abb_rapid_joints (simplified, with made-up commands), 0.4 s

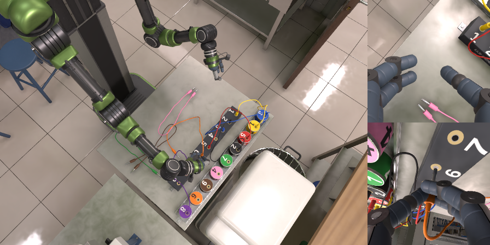R joints 3 42 48 57 -60 146, 752 -97 103, -6 59 -80, -90 -38 -22, 0, tips 0 -9 145, 12 -1 143, -12 13 147. L joints 13 5 125 31 -89 116, 555 281 184, 37 18 -91, 57 -82 7, 29, tips 0 24 145, 12 -23 147, -12 -22 146. Torso joints 623. Base. Camera 855 -362 1369, -21 26 -94, 76 65 1
T_ROB_R: MoveAbsJ [3.3,41.7,47.6,57.5,-60.1,146.0], v10, fine, tool0;
T_ROB_R: g_MoveTo 0.0;
T_ROB_R: Set_thumb [0.0,-9.1,144.6];
T_ROB_R: Set_index [11.5,-0.6,143.4];
T_ROB_R: Set_middle [-11.5,12.9,146.8];
T_ROB_L: MoveAbsJ [12.5,4.6,124.9,31.2,-89.1,115.7], v10, fine, tool0;
T_ROB_L: g_MoveTo 29.3;
T_ROB_L: Set_thumb [0.0,23.7,145.2];
T_ROB_L: Set_index [11.5,-22.9,146.7];
T_ROB_L: Set_middle [-11.5,-22.4,146.4];
Set_torso [622.7];
Set_base [0.0,0.0,0.0];

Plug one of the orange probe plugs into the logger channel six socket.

T_ROB_R: MoveAbsJ [2.9,41.5,46.2,59.2,-59.5,142.5], v30, fine, tool0;
T_ROB_R: Set_thumb [0.0,-2.4,141.8];
T_ROB_R: Set_index [11.5,-1.0,143.3];
T_ROB_R: Set_middle [-11.5,-1.6,140.8];
T_ROB_L: g_MoveTo 29.6;
T_ROB_L: Set_thumb [0.0,24.3,145.2];
T_ROB_L: Set_index [11.5,-23.2,146.7];
T_ROB_L: Set_middle [-11.5,-22.6,146.5];
Set_base [0.2,0.0,0.0];
